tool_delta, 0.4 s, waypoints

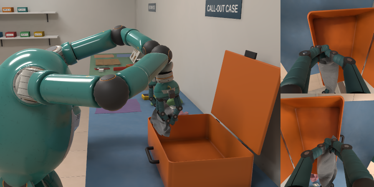R 109 392 1044, 17 99 1, -96 17 -21, 0, tips 0 -3 146, 12 1 147, -12 9 147. L 87 395 1236, 18 98 2, 98 -18 -1, 0, tips 0 2 142, 12 -3 145, -12 -9 146. Base. Camera 1419, 0 27 96, 100 1 0

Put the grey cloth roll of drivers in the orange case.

R500501499500500500500t500521488i500485492m500483492 L500499499500500500500t500488494i500509496m500515493 B502493500
